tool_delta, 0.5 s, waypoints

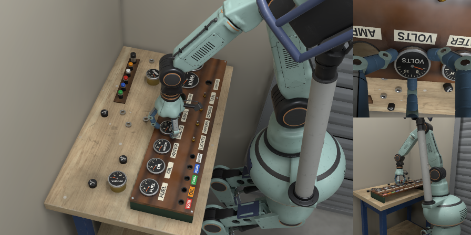R 26 1009 835, 0 100 0, -61 0 -80, 52, tips 0 -33 146, 29 17 146, -30 18 146. Camera 1084, 4 75 66, 100 -5 0

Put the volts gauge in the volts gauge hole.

R499501487500500500510t500494500i504502500m496502500
